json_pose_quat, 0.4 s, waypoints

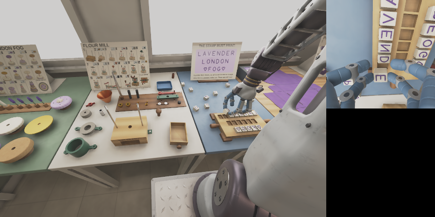R 665 -212 68, -9 14 -99, -99 -8 8, 33, tips 18 -25 131, 18 24 131, -18 20 147, -18 -21 148. Base. Camera 322 182 489, 67 -7 -73, -10 -99 0
{"arm": {"position": [0.665, -0.212, 0.068], "rotation": [0.020, -0.731, 0.677, 0.082], "gripper": 0.033, "thumb": [0.018, -0.025, 0.131], "index": [0.018, 0.024, 0.131], "middle": [-0.018, 0.020, 0.147], "ring": [-0.018, -0.021, 0.148]}, "base": [0.000, 0.000, 0.000]}

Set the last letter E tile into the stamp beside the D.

{"arm": {"position": [0.655, -0.213, 0.056], "rotation": [0.015, -0.700, 0.708, 0.092], "middle": [-0.018, 0.014, 0.146], "ring": [-0.018, -0.014, 0.146]}}
